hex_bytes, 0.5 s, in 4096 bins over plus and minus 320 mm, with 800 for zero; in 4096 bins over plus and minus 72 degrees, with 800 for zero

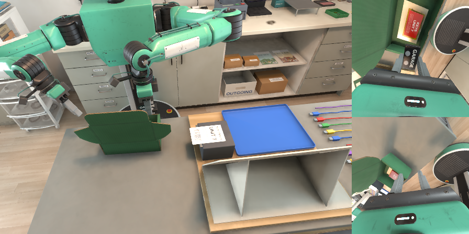R -410 531 574, 45 89 -11, -67 41 62, 41. L -127 510 560, 0 100 0, -18 0 98, 37. Base. Camera 659, -4 71 70, 100 5 0

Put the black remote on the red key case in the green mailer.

8028027FF800800800A1099C7DA8F3805801899B20800800800
